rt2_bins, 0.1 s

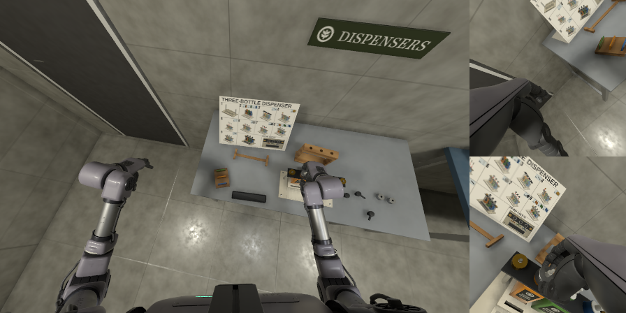R 410 -355 159, 1 0 -100, 97 -24 1, 24, tips 14 27 123, 22 66 125, 5 66 125, -12 42 57, -27 39 53. L 394 405 240, -22 22 -95, -92 26 28, 96, tips 15 12 123, 26 -105 124, 5 -106 125, -16 -106 122, -40 -102 103. Base. Camera 216 -1 917, 36 -1 -93, -3 -100 0

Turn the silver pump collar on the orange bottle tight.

0 128 128 128 128 128 115 230 128 128 128 128 128 128 128 128 128 128 128 128 128 128 128 128 128 128 128 128 128 0 128 128 128 128 128 128 128 128 128 128 128 128 128 128 128 128 128 128
